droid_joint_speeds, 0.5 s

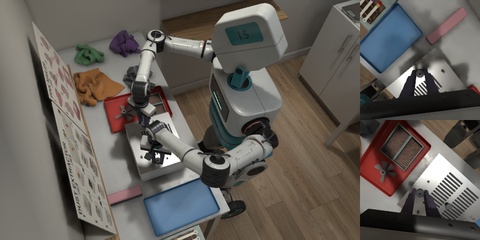R joints 95 28 -90 96 -85 92 -148, 461 -96 138, 0 0 -100, -59 81 0, 27. L joints 120 26 -121 103 -66 70 129, 440 110 138, 0 0 -100, 90 -44 0, 26. Torso joints 336. Base. Camera 541 709 1386, -17 -52 -84, -96 26 3

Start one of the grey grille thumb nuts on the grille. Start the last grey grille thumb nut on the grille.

[0.07, 0.01, 0.06, 0.04, 0.08, 0.08, 0.03, 0.87, 0.09, 0.02, 0.06, 0.03, 0.07, 0.09, 0.01, 0.87, 0.000, 0.000, 0.000, 0.000]
